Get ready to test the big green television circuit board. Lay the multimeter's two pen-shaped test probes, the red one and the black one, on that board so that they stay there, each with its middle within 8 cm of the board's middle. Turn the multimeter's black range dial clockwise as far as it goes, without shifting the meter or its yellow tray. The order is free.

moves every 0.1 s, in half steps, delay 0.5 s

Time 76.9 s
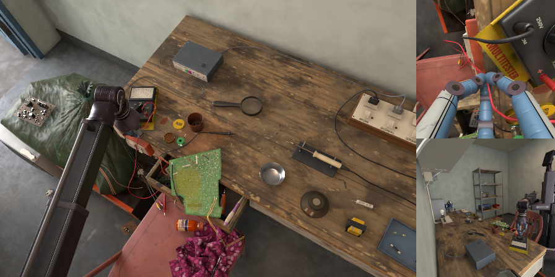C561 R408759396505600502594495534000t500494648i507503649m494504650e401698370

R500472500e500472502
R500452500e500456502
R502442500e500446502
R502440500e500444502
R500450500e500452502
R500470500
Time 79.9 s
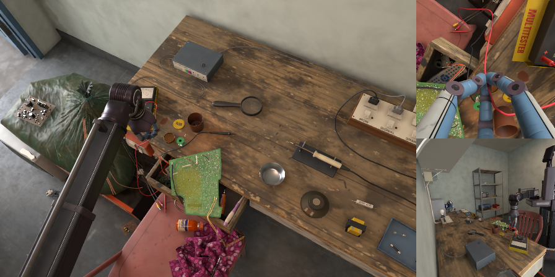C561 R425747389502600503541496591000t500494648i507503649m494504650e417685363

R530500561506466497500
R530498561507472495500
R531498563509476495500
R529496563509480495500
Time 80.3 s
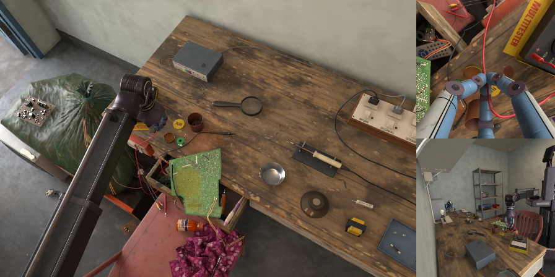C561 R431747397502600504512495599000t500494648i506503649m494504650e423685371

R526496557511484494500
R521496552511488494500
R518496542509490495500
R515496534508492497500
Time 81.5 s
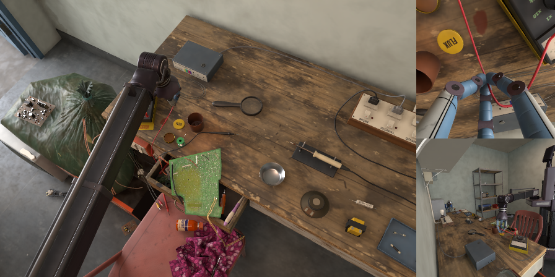C561 R443746423506598517477484596000t500494648i506503649m494503650e432685389

hold
R500510500e500510500
R500526500e500526500
R500546500e500542500
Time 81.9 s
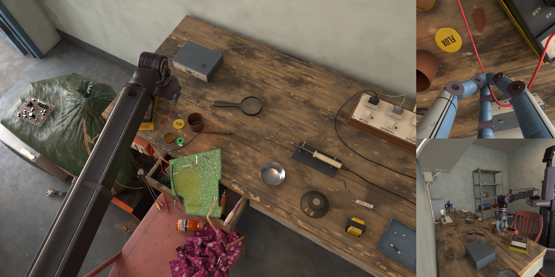C561 R443746424506598518477484596000t500494648i506503649m494503650e432685389

R500558500e500554500
R500558498e500556500
R500550498e500550498
hold
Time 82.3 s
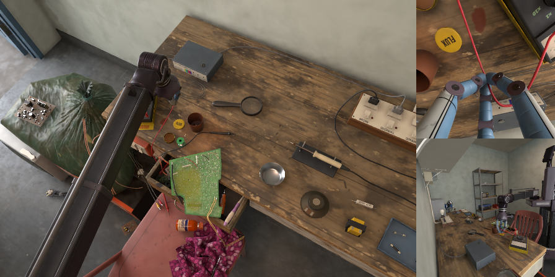C561 R443746424506598518477484596000t500494648i506503649m494503650e432686389

R500512500
hold
hold
hold
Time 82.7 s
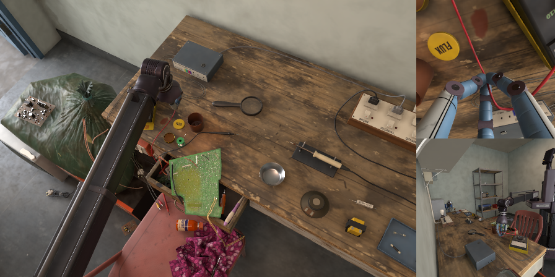C561 R443754424506598518477484596000t500494648i506503649m494503650e432694389

R503500506502500500500
R506498511504500497500
R509498519506500497500
R511496523508500497500
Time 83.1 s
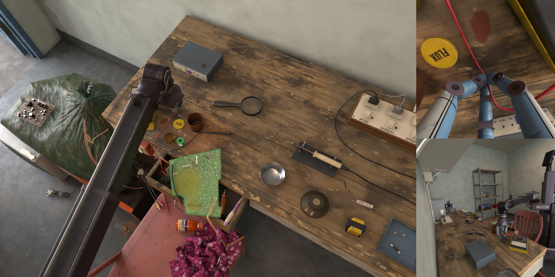C561 R443758424506598518477484596000t500494648i506503649m494503650e432698389

R511496525510500497500
R511494523
R506496517506500499500
R506496513506500499500
hold
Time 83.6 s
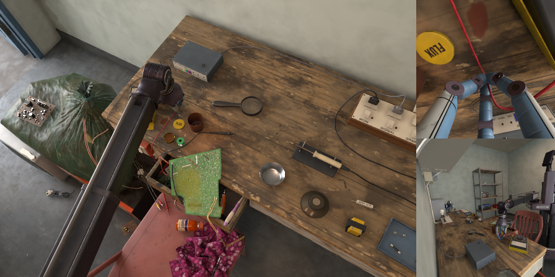C561 R444758426507598520477482596000t500494648i506503649m494503650e433698389

hold
hold
hold
hold
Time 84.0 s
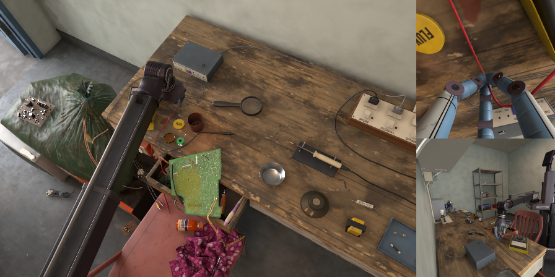C561 R446757430508597524477478595000t500494648i506503649m494503650e433698391

hold
hold
hold
hold
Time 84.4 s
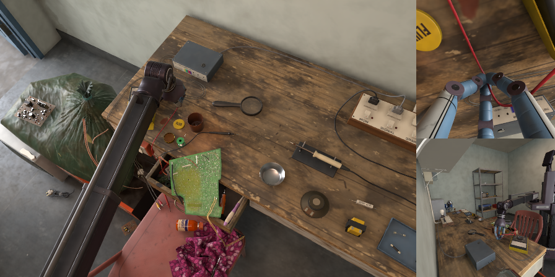C561 R446757430508596526477477594000t500494648i506503649m494503650e434698391

hold
hold
hold
hold
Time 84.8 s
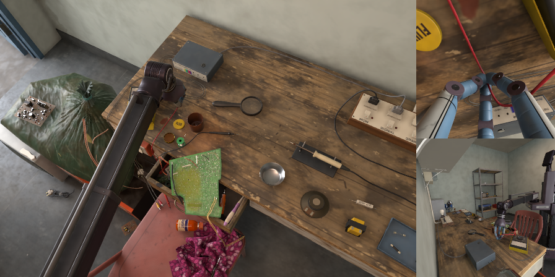C561 R446757430508596526477477594000t500494648i506503649m494503650e434698391

hold
hold
hold
hold
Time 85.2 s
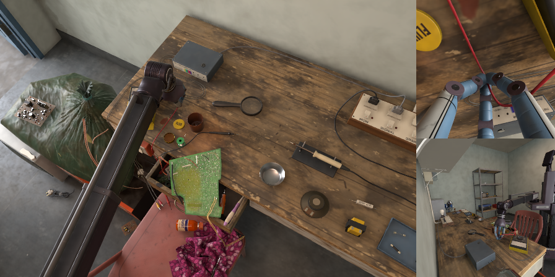C561 R446757430508596526477477594000t500494648i506503649m494503650e434698391

hold
hold
hold
hold
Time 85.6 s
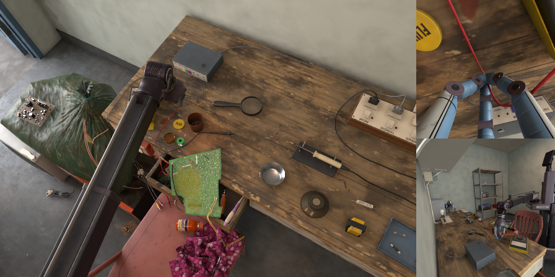C561 R446757430508596526477477594000t500494648i506503649m494503650e434698391

Rt500509495i488494493m513492492
Rt500502496i495498495m506497494
Rt500493498i504503497m496502496
Rt500490498i508505498m492505497
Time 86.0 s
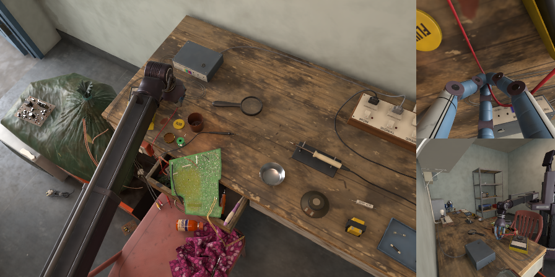C561 R446757430508596526477477594000t500494648i506503649m494503650e434698391

Rt500489500i508505499m491505498
Rt500494500m493504500
Ri502502501m497502501
hold
hold
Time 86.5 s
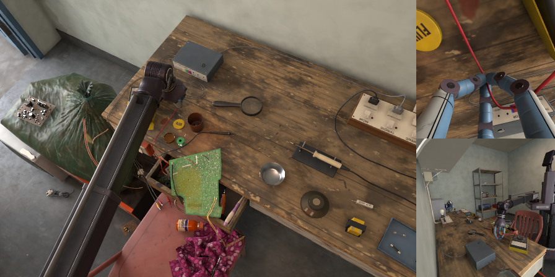C561 R446757430508596526477477594002t500491646i508504646m492504647e434698391

Rm501500500
hold
hold
hold
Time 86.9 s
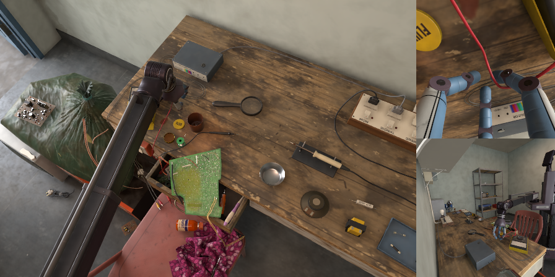C561 R446757430508596526477477594018t500483646i515508647m485508646e434698391

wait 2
R498500498
R495500495498500500500
R493502491
R490502487496500501500
R490502487496500501500
R490502485496500501500
R490500485496500503500
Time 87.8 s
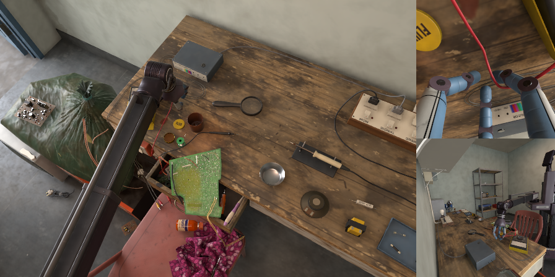C561 R446757430508596526477477594018t500483646i515509647m486509647e434698391

R490500485496500503500
R490500487496500503500
R490502487496500501500
R490502485496500501500
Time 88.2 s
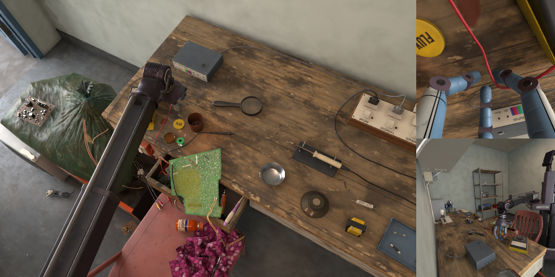C561 R445757429508597524477478595018t500483646i515509647m486509647e432698390

R490502485496500501500
R490502487496500501500
R490502489496500501500
R493502491
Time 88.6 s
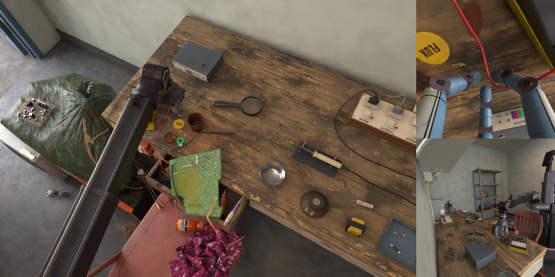C561 R443758426507597522477480595018t500483646i515509647m486509647e431698389

R495500493
hold
R500500498
hold
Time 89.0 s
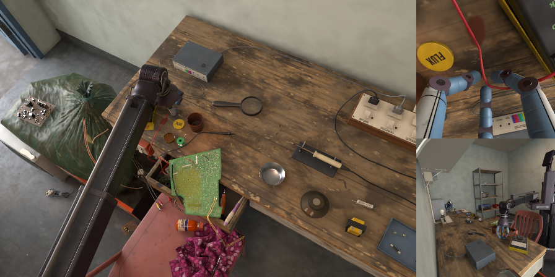C561 R441758424507598520477482596018t500483646i515509647m486509647e430698388

hold
hold
R500500498498500502500
R497500494
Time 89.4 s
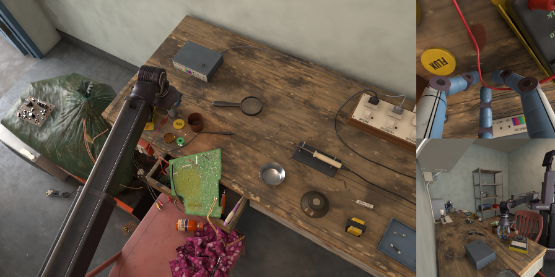C561 R440758422506598519477483596018t500483646i515509647m486509647e429698387

R497500490496500503500
R494500489
R494500489496500501500
R494502487496500501500
R494502487496500501500
R494502487496500501500
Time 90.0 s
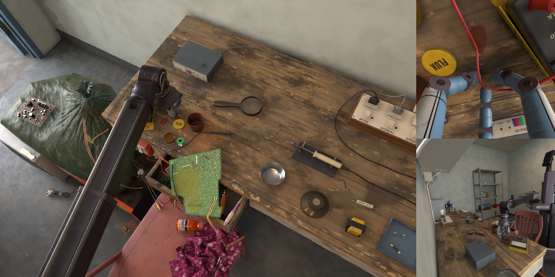C561 R440758422506598518477484596018t500483646i515509647m486509647e429698387

R494500487496500501500
R494500487496500503500
R494500487496500503500
R494500489496500503500
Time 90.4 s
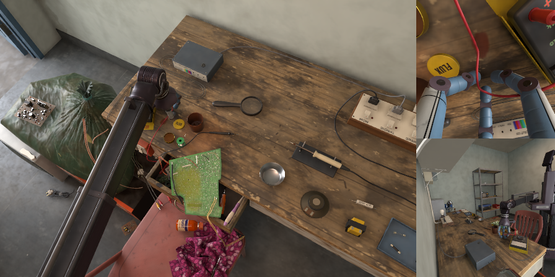C561 R439758420505599516477486596018t500483646i515509647m486509647e429698386

R495500491
R497500494498500500500
hold
hold
